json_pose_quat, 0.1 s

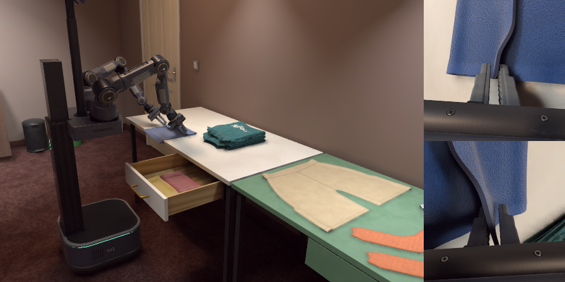R 589 -129 812, 61 1 -79, 79 1 61, 11. L 560 120 810, 53 -52 -67, -79 -1 -61, 10. Base. Camera -423 -1982 1491, 52 78 -33, 84 -55 2
{"right": {"position": [0.589, -0.129, 0.812], "rotation": [0.226, 0.665, 0.674, 0.228], "gripper": 0.011}, "left": {"position": [0.560, 0.120, 0.810], "rotation": [0.039, -0.583, 0.704, -0.403], "gripper": 0.010}, "base": [0.000, 0.000, 0.000]}

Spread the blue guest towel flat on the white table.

{"right": {"position": [0.591, -0.127, 0.825], "rotation": [0.225, 0.666, 0.672, 0.232], "gripper": 0.029}, "left": {"position": [0.563, 0.126, 0.819], "rotation": [0.040, -0.582, 0.703, -0.407], "gripper": 0.029}}
